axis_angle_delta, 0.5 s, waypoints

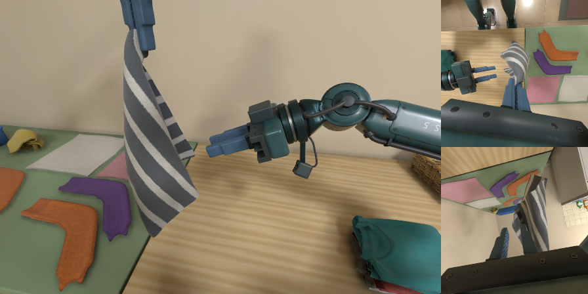R 434 66 257, 1 92 -39, -100 1 0, 24. L 404 155 429, -1 0 -100, 29 96 0, 2. Base. Head 8 32. Camera 118 13 453, 84 12 -53, 14 -99 0

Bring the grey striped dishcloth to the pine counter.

right position: 0.1 0.2 0.1; rotation: -0.21 -0.91 -0.35 0.1
left position: 0.0 0.0 0.0; rotation: -0.20 0.18 -0.96 0.1; gripper: 0.1
